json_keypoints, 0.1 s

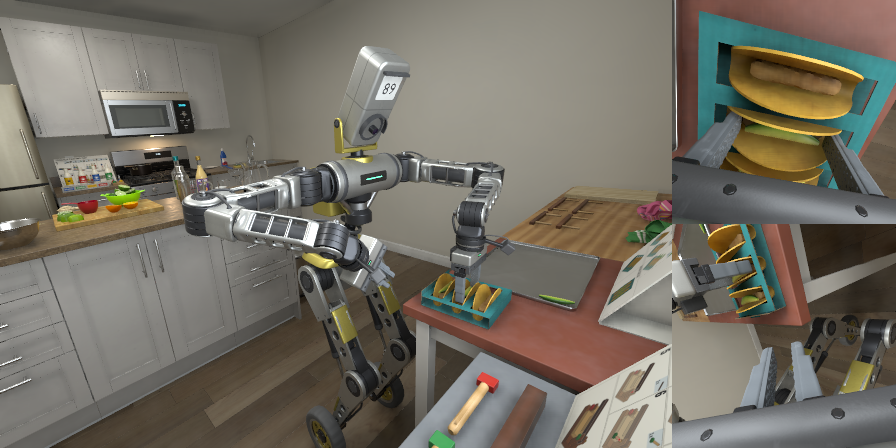R 334 -207 118, 2 74 -67, -2 -67 -74, 17. L 433 1 38, 0 0 -100, 10 -100 0, 84. Base. Camera 785 -723 468, -74 61 -29, 65 76 -6
{"right": {"points": [331.7, -295.6, 198.1, 334.6, -194.1, 131.5, 334.0, -219.0, 103.9]}, "left": {"points": [432.1, 1.2, 158.0, 437.6, -50.4, 38.0, 427.7, 53.3, 38.1]}, "base": [0.0, 0.0, 0.000]}

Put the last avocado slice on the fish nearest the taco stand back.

{"left": {"points": [432.1, 1.3, 172.0, 437.6, -50.4, 52.0, 427.7, 53.3, 52.1]}}
